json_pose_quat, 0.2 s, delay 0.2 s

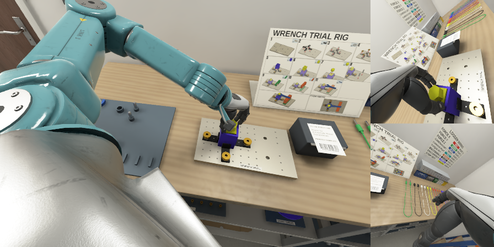R 537 -279 345, 0 1 -100, 100 0 0, 96, tips 15 -12 123, 21 106 124, 4 106 125. L 438 225 109, 5 -1 -100, -99 10 -6, 46, tips 15 -16 125, 24 -77 125, 7 -77 125. Base. Head 50 50. Camera 106 59 514, 42 49 -76, 76 -65 0
{"right": {"position": [0.537, -0.279, 0.345], "rotation": [0.000, -0.708, -0.706, -0.004], "gripper": 0.096, "thumb": [0.015, -0.012, 0.123], "index": [0.021, 0.106, 0.124], "middle": [0.004, 0.106, 0.125]}, "left": {"position": [0.438, 0.225, 0.109], "rotation": [0.017, -0.672, 0.740, -0.022], "gripper": 0.046, "thumb": [0.015, -0.016, 0.125], "index": [0.024, -0.077, 0.125], "middle": [0.007, -0.077, 0.125]}, "base": [0.000, 0.000, 0.000], "head": [0.868, 0.867]}

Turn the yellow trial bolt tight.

{"right": {"position": [0.537, -0.279, 0.344]}, "left": {"rotation": [0.017, -0.658, 0.753, -0.019], "gripper": 0.031, "thumb": [0.015, -0.023, 0.124], "index": [0.024, -0.074, 0.124], "middle": [0.007, -0.074, 0.124]}, "head": [0.866, 0.866]}
